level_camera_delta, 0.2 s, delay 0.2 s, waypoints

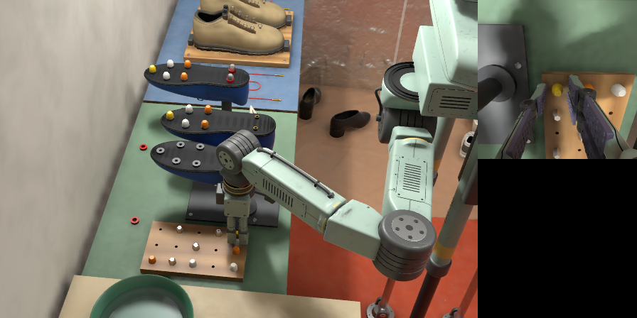R 1 1071 865, 0 100 0, -11 0 -99, 30. Base. Camera 1869, 0 70 71, 100 0 0

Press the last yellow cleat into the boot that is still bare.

R500501500500500500501 B500500500
